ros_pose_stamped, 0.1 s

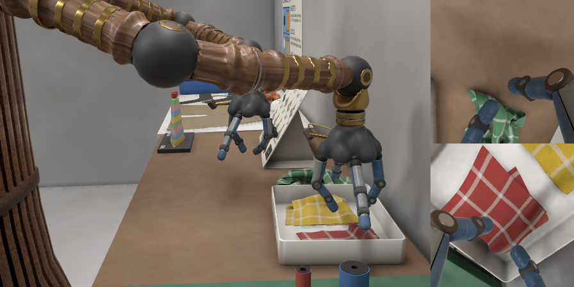R 817 -195 104, 0 0 -100, 100 1 0, 40, tips 0 -30 179, 146 0 157, 0 30 179, -146 0 158. L 612 201 125, 0 1 -100, -82 57 1, 25, tips 0 24 176, 143 0 160, 0 -21 175, -142 0 160. Base. Camera 589 -1220 522, -5 97 -26, 100 5 -4
right_pose: {position: {x: 0.8170, y: -0.1954, z: 0.1039}, orientation: {x: -0.705, y: -0.709, z: 0.000, w: 0.000}}
right_gripper: {position: 0.0400}
right_thumb: {thumb_x: 0.0000, thumb_y: -0.0300, thumb_z: 0.1789}
right_index: {index_x: 0.1458, index_y: 0.0001, index_z: 0.1572}
right_middle: {middle_x: 0.0001, middle_y: 0.0296, middle_z: 0.1792}
right_ring: {ring_x: -0.1459, ring_y: -0.0001, ring_z: 0.1575}
left_pose: {position: {x: 0.6115, y: 0.2009, z: 0.1250}, orientation: {x: 0.462, y: -0.887, z: -0.003, w: 0.001}}
left_gripper: {position: 0.0245}
left_thumb: {thumb_x: 0.0000, thumb_y: 0.0236, thumb_z: 0.1760}
left_index: {index_x: 0.1427, index_y: 0.0001, index_z: 0.1600}
left_middle: {middle_x: -0.0002, middle_y: -0.0205, middle_z: 0.1749}
left_ring: {ring_x: -0.1424, ring_y: -0.0001, ring_z: 0.1603}
base: {forward: 0.0000, left: 0.0000, turn_left: 0.000}

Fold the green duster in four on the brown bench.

right_pose: {position: {x: 0.8173, y: -0.1954, z: 0.1041}, orientation: {x: -0.705, y: -0.709, z: 0.000, w: 0.000}}
right_gripper: {position: 0.0397}
right_thumb: {thumb_x: 0.0000, thumb_y: -0.0298, thumb_z: 0.1788}
right_index: {index_x: 0.1458, index_y: 0.0001, index_z: 0.1571}
right_middle: {middle_x: 0.0001, middle_y: 0.0299, middle_z: 0.1793}
right_ring: {ring_x: -0.1459, ring_y: -0.0001, ring_z: 0.1576}
left_pose: {position: {x: 0.6328, y: 0.1866, z: 0.1121}, orientation: {x: 0.495, y: -0.869, z: -0.002, w: -0.002}}
left_gripper: {position: 0.0397}
left_thumb: {thumb_x: 0.0000, thumb_y: 0.0299, thumb_z: 0.1792}
left_index: {index_x: 0.1463, index_y: 0.0001, index_z: 0.1571}
left_middle: {middle_x: -0.0002, middle_y: -0.0295, middle_z: 0.1791}
left_ring: {ring_x: -0.1462, ring_y: -0.0001, ring_z: 0.1576}
base: {forward: 0.0000, left: -0.0001, turn_left: 0.000}
